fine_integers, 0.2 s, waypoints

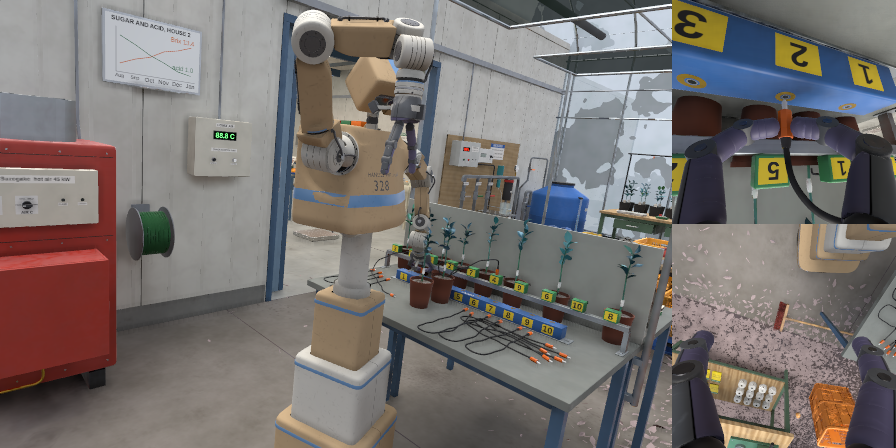R 274 -364 582, 0 0 -100, 0 100 0, 126, tips 0 -74 146, 0 74 147. L 18 658 73, -7 67 -74, -99 -11 0, 7, tips 0 13 130, 0 -11 131. Base. Camera 648 -1255 625, -49 85 -18, 85 52 9
27450,-36360,58162,-1,-31401,-15,12610,0,-7438,14612,0,7363,14674,1818,65823,7284,-18997,17045,7304,708,0,1306,12970,0,-1062,13078,0,0,0

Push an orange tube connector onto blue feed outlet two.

27469,-36353,58158,-3,-31401,-15,12610,0,-7436,14613,0,7360,14675,1801,65744,6929,-18994,17054,7305,0,0,369,12454,0,717,11782,6,-2,-2
